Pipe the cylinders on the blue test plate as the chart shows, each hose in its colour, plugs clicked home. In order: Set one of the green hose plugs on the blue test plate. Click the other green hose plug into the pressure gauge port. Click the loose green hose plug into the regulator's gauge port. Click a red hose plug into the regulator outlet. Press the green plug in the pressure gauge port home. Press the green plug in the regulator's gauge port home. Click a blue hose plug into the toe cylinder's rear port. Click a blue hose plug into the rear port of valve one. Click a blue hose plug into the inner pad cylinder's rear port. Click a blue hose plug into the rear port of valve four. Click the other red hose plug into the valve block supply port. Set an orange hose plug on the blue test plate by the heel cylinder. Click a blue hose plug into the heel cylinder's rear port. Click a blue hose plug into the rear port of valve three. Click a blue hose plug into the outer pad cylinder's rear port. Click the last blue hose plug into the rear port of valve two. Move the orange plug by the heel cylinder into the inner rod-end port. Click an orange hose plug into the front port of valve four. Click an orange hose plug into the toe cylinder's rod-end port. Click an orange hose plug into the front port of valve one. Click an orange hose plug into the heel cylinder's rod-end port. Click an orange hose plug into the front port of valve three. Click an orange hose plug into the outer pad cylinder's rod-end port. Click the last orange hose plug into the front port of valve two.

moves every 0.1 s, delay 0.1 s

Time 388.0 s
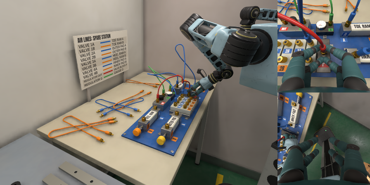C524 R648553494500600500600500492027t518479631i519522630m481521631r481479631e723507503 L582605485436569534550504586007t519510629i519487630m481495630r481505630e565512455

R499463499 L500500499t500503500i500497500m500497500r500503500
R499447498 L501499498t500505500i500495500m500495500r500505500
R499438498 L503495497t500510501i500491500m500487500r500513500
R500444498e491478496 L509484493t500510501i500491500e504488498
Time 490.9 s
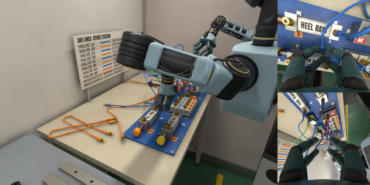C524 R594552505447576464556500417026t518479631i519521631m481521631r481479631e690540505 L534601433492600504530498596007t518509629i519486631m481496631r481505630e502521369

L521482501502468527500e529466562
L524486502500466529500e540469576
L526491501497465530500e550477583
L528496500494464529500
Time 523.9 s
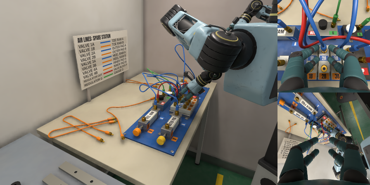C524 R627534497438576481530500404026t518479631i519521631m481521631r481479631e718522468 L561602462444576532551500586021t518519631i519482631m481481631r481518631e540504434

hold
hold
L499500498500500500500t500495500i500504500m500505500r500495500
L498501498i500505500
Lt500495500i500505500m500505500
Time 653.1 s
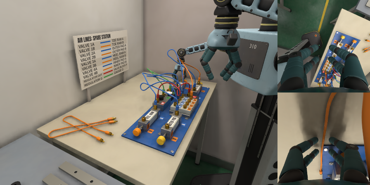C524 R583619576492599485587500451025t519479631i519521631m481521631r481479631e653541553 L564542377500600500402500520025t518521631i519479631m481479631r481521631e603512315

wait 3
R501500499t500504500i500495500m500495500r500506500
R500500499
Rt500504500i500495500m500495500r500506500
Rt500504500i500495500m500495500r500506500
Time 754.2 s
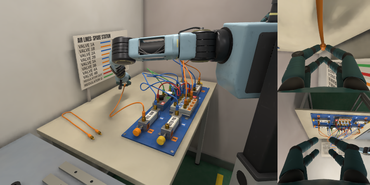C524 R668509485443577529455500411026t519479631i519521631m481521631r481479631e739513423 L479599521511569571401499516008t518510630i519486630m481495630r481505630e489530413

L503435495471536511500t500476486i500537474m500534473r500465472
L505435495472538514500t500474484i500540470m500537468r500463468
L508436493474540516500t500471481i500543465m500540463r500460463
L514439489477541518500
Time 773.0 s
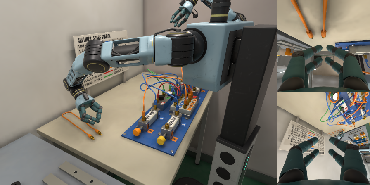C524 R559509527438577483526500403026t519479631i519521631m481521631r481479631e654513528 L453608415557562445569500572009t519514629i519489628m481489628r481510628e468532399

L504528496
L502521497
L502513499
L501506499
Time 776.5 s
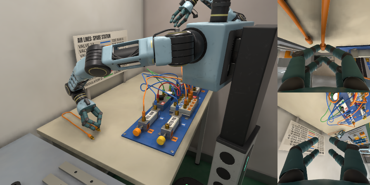C524 R559509527438577483526500403026t519479631i519521631m481521631r481479631e654513528 L454613414556562445570500572008t519510630i519486631m481493630r481504630e468536399

L501487499
L501476499
L502458499503500503500
L502443497507500508500
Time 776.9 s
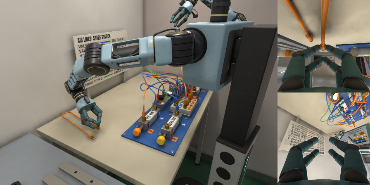C524 R559509527438577483526500403026t519479631i519521631m481521631r481479631e654513528 L454609414556562445570500572008t519510630i519486631m481493630r481504630e467533397

L504437495514500515500t500482491i500529484m500526483r500474482
L506439494520500520500t500479489i500533480m500530479r500470478e508457425
L507446494522500522500t500476486i500537476m500534475r500467473e515470425
L507454496521500520500t500474484i500540471m500537470r500464469
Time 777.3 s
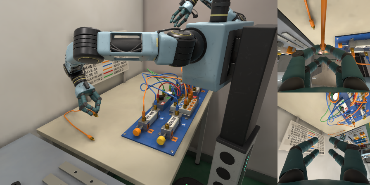C524 R559509527438577483526499404026t519479631i519521631m481521631r481479631e654513528 L454591413546576454570501571007t519510630i519486631m481494630r481503630e467519378

L505465497515500514500t500472481i500543466m500540465r500461463
L503476499510500509500t500471480i500545463m500541463r500460461
L501486499
Lt500474484i500543467m500539467r500462465
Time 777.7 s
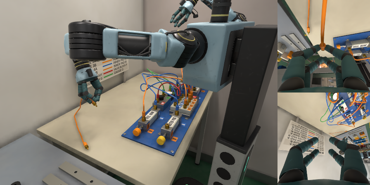C524 R559509527438577483526500403026t519479631i519521631m481521631r481479631e654513528 L456578412530591470570500571006t519509629i519486630m481494630r481503630e472515360

Lt500479488i500537475m500533475r500467473
Lt500484492i501530483m500526483r500474482
Lt500488495i501525488m500521488r500479487
Li501525488
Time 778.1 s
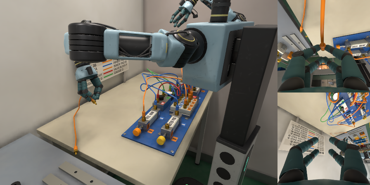C524 R559509527438577483526500403026t519479631i519521631m481521631r481479631e654513528 L455577412529592472570500571007t519509629i519486631m481494630r481503630e473515359

Li501525487
B495496505
B484489513
B473481523
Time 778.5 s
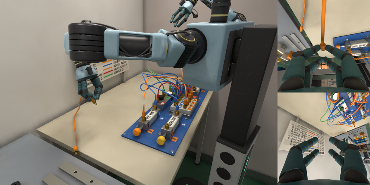C524 R559509527438577483527500404026t519479631i519521631m481521631r481479631e654513528 L456577411529591472570500572008t519510630i519486631m481494630r481504630e474515358

B463474531
B456468538
B452464542
B452463542
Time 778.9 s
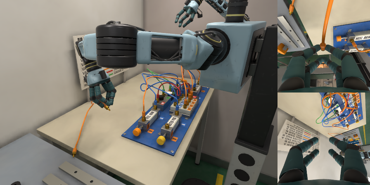C524 R568509520440577478535500406026t519479631i519521631m481521631r481479631e663513530 L475577397531592475563500577008t519510630i519486631m481494630r481504630e497515345

B454466540
L499501502500500501500 B460470536
B468476529
B478484519
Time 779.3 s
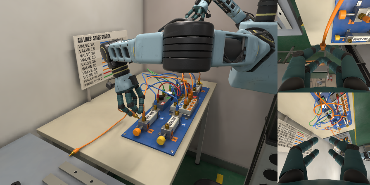C524 R580509515443577470546500411026t519479631i519521631m481521631r481479631e672513536 L503577381534592478554500584008t519510630i519486631m481494630r481504630e530515333

B489493509
hold
hold
Li501524488
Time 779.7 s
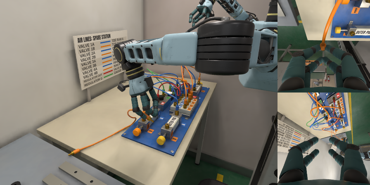C524 R584509513444577468549500413026t519479631i519521631m481521631r481479631e675513538 L512577377533592480551501586008t519510630i519486631m481494630r481504630e541515329

Li501524488
Li501524488
Li501524487
Li501525487
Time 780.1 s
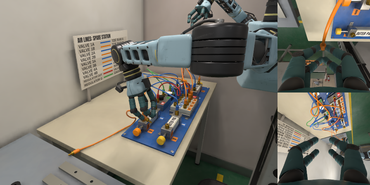C524 R583509513444577468549500413026t519479631i519521631m481521631r481479631e675513537 L511577377534592480551500586008t519510630i519486631m481494630r481504630e541515329

Li501524487
Li501524488
Li501524488
Li501524488
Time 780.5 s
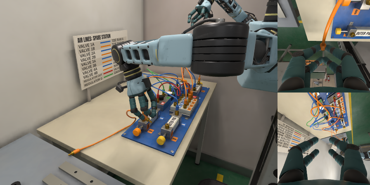C524 R583509513444577468549500413026t519479631i519521631m481521631r481479631e675513538 L511577377534592480551500586008t519510630i519486631m481494630r481504630e540515329

Li501524488
Li501524488
Li501524488
Li501524488
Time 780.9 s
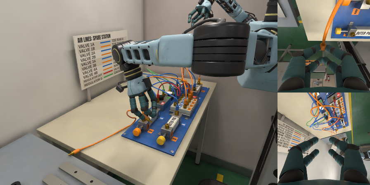C524 R583509513444577468549500413026t519479631i519521631m481521631r481479631e675513537 L511577377534592480551500586008t518510630i519486631m481494630r481504630e540515329

Li501524488
Li501524488
Li502524488
Li502524488
Li502524488
Li502524488
Li502524488
Li502524488
Li502524488
Li502524488
Li502524488
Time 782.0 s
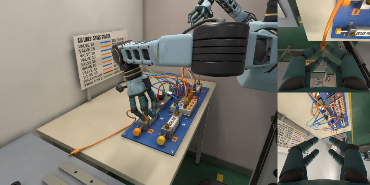C524 R583509513444577468549500413026t519479631i519521631m481521631r481479631e675513537 L511577377534592480551500586008t518510630i519486631m481494630r481504630e540515329

Li502524488
L503500501503502500500i502524488
L506502503506505500500i502524488
L510504506514512499500i502524488
L513507509521518499500t500484493i502527486m500524486r500476485
L516509511529525501500i502527486
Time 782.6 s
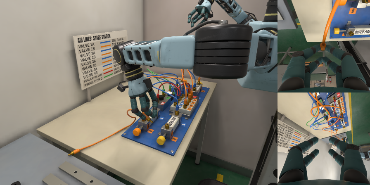C524 R583509513444577468549500413026t519479631i519521631m481521631r481479631e675513537 L512578378533593484555495583008t518510630i519486631m481494630r481504630e542516327

L517511512533529503500t500481490i502531481m500528481r500472480
L517512512536532506500t500478487i502535477m500532477r500468475
L516513513537533509500t500475485i501538473m500535472r500465471
L515513514537534512500t500473483i501542468m500538468r500462466
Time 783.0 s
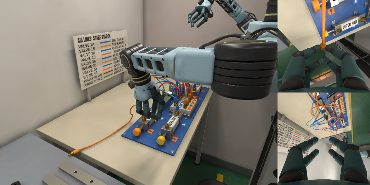C524 R583509513444577468549500413026t519479631i519521631m481521631r481479631e675513538 L517581382530595507578472556007t518509630i519486631m481494630r481504630e549522319

L515513515537534515500t500471481i501545463m500541463r500460461
L515514517536533518500i501544463
L516514519534531521500i501544463
L520515523531528522500i501544463m500540463
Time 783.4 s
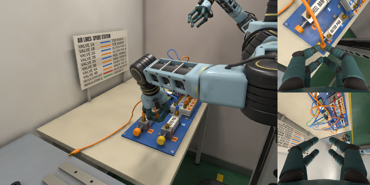C524 R583509513444577468549500413026t519479631i519521631m481521631r481479631e675513538 L522586388524590535595471509006t518509630i519486630m481494630r481503630e560529312

L523516527528524521500
L524515527519516516500e512501495
L522513524511508509500
L517510517
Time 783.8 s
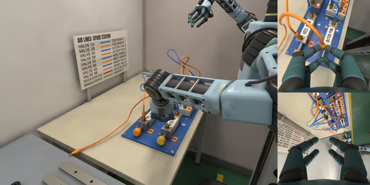C524 R583509513444577468549500413026t519479631i519521631m481521631r481479631e675513538 L528591397517581557597496476006t518509630i519486630m481494630r481503630e568533308

L511507510
L506504504
Lt500475485i501540470m500536470r500463468
Lt500481490i502534478m500530479r500469477
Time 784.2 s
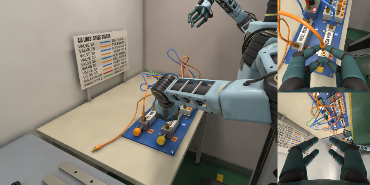C524 R583509513444577468549500413026t519479631i519521631m481521631r481479631e674513538 L532594401516579559596500474006t518509630i519486630m481494630r481503630e567531309

L501500500t500486494i502527485m500523486r500476485
Lt500488495i502524487m500521488r500479487
Li502524487
Lt500487494i502524488
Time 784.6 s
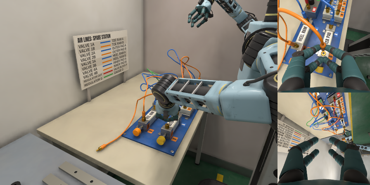C524 R583509513444577468549500413026t519479631i519521631m481521631r481479631e675513538 L532594402516579559596500474007t518510630i519486631m481494630r481504630e567531309

Li502524487
Li502524487
Li502524487
Li502524487
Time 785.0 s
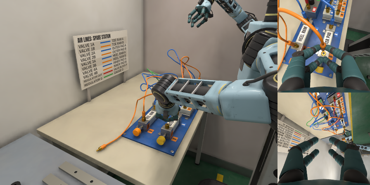C524 R583509513444577468549500413026t519479631i519521631m481521631r481479631e675513538 L532594402516579559596500474007t518510630i519486631m481494630r481504630e567531309

Li502524487
Li502524487
Li502524487
L501500499i502524487
L501502497502500500500i502524487
L500505495504500500500i502524487
L500509493506500499500i502524487
L500511492508500499500i502524487
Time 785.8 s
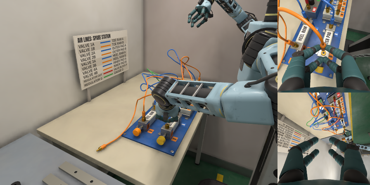C524 R583509513444577468549500413026t519479631i519521631m481521631r481479631e675513538 L532595401516577561596500474007t518510630i519486631m481494630r481504630e568532308

L500511492507500499500i502524487
L500508494505500499500i502524487
L501506496i502524487
L501504498i502524487e497497501
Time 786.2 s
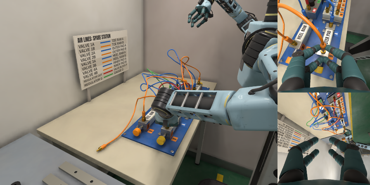C524 R583509513444577468549500413026t519479631i519521631m481521631r481479631e675513538 L532599399518572567596501474007t518510630i519486631m481494630r481504630e570533308

L501504499i502524487e496495501
L501504500i502524487e495494501
L501504500i502524487e496496501
L501503500i502524487e496496501
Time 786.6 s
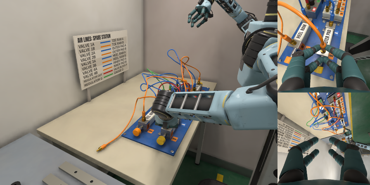C524 R583509513444577468549500413026t519479631i519521631m481521631r481479631e675513538 L532600398518572567596501474007t518510630i519486631m481494630r481504630e569531308

Li502524487
L501501499i502524487
Li502524487
Li502524487
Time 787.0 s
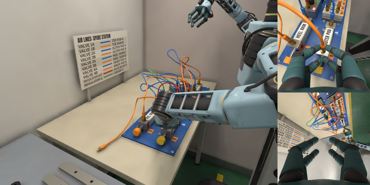C524 R583509513444577468549500413026t519479631i519521631m481521631r481479631e675513538 L532601399518572567596501474007t518510630i519486631m481494630r481504630e568530308

Li502524487
Li502524487
Lt500485492i502527485m500523485r500476484
Lt500481490i502531481m500528481r500472480
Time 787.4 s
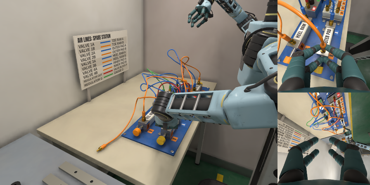C524 R583509513444577468549500413026t519479631i519521631m481521631r481479631e675513538 L532601398518572567596501474007t518510630i519486631m481494630r481504630e568530308

Lt500478488i502535477m500532477r500468475
Lt500483492i502529483m500526483r500474482
Lt500487494i502524487m500521487r500478486
Li502524487
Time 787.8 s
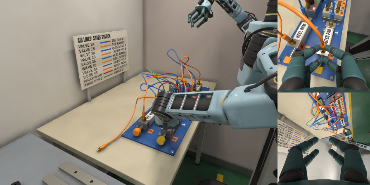C524 R583509513444577468549500413026t519479631i519521631m481521631r481479631e675513538 L532601398518572567596501474007t518509630i519486630m481494630r481504630e568530308

L501501500i502524487
L501503500i502524487
Lt500486493i502526486m500523486r500477485
L501504499t500482491i502531482m500528482r500472481
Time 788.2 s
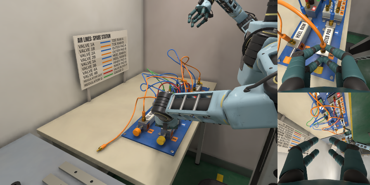C524 R583509513444577468549500413026t519479631i519521631m481521631r481479631e675513538 L532601398518572567596501474007t518510630i519486631m481494630r481504630e568530308

Lt500479488i502535477m500532477r500468475
L500504500t500476486i501538473m500535473r500465471
Lt500474484i501542468m500538468r500462466
Lt500471481i501544463m500541463r500460461
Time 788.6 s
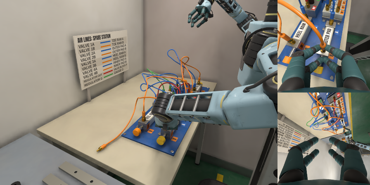C524 R583509513444577468549500413026t519479631i519521631m481521631r481479631e675513538 L532602398518572567596501474006t518509630i519486630m481494630r481503630e567530308

L501501500i501544463
Li501544463
Li501544463
hold
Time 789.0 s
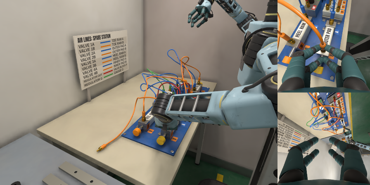C524 R583509513444577468549500413026t519479631i519521631m481521631r481479631e675513538 L532602398518572567596501474005t519509629i519487630m481494630r481503630e567530308

Lt500482491i501531482m500528481r500472480
Lt500497499i500506498m500505498r500495498
L501500500t500502500i500498500m500498500r500502500
Lt500504500i500496500m500496500r500504500
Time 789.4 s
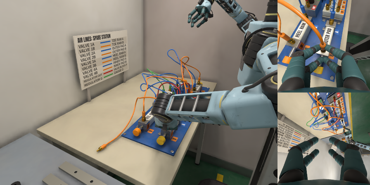C524 R583509513444577468549500413026t519479631i519521631m481521631r481479631e675513538 L532602398518572567596501474008t519510630i519485631m481493630r481505631e567530308

Lt500507500i500494500m500491500r500510500
Lt500509501i500493500m500491500r500511500
Lt500505501i500496500r500510500
Li500501500m500495500
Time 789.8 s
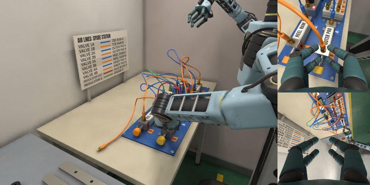C524 R583509513444577468549500413026t519479631i519521631m481521631r481479631e675513538 L532602398518572567596501474022t519517630i519479631m481485630r481514631e567530308

Li500503500
hold
L501499500499500500500
L501497502495500501500
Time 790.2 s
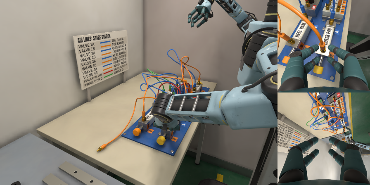C524 R583509513444577468549500413026t519479631i519521631m481521631r481479631e675513538 L532602398518572567596501474021t519518631i519481631m481482630r481518631e567530308

L500496503493500501500t500501500
L500496503
L500498502497500501500
hold
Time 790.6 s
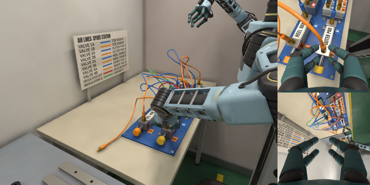C524 R583509513444577468549500413026t519479631i519521631m481521631r481479631e675513538 L532601399517576562596500474021t519519631i519481631m481482630r481518631e565530309

hold
hold
L501500500t500497500i500503500m500502500r500497500
L500501500t500496500i500504500m500504500r500496500
Li500504500
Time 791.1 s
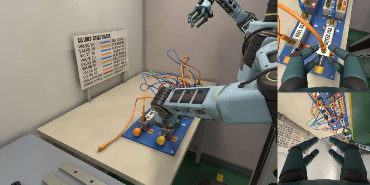C524 R583509513444577468549500413026t519479631i519521631m481521631r481479631e675513538 L532601400517577562596500474019t519518631i519482631m481482630r481517631e565530309

L500500500t500496500i500504500m500504500r500496500
Lt500496500i500504500m500504500r500496500
Lt500496500i500505500r500496500
Lt500501500i500499500m500504500r500496500
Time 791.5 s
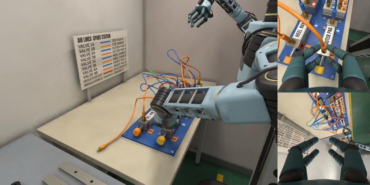C524 R583509513444577468549500413026t519479631i519521631m481521631r481479631e675513538 L531602400517577562596500474012t519514631i519485631m481487630r481512631e565530309

Lr500496501
Lm500504501r500496501
Lm500504501r500496500
Lr500495500
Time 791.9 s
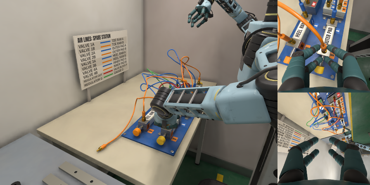C524 R583509513444577468549500413026t519479631i519521631m481521631r481479631e675513538 L531602400517577562596500474014t519515631i519484631m481491631r481508631e565530309

Li500501500m500503500r500498500
Lt500487495i500520492m500519490r500481490
Lt500496500i500505500m500504499r500498499
Lt500497499i500506498m500507497r500493497
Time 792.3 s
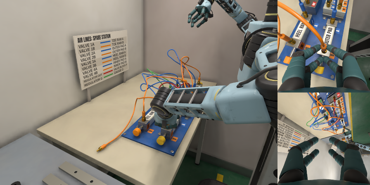C524 R583509513444577468549500413026t519479631i519521631m481521631r481479631e675513538 L531602400517577562596500474010t519513630i519487631m481494631r481505631e565530309

Lt500485493i500524487m500525485r500475484
Lt500473484i500540471m500539468r500460467
L501500501t500470479i500544463m500543459r500457458
Lt500470480m500543459
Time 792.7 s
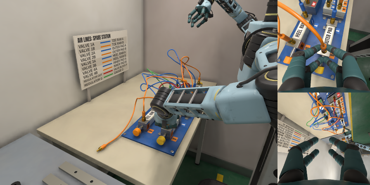C524 R583509513444577468549500413026t519479631i519521631m481521631r481479631e675513538 L531602400517577562596500474008t519512630i519488631m481495631r481504631e565530309

L502499500t500471481r500457459
Li500544463
Lt500472482
L501499500
hold
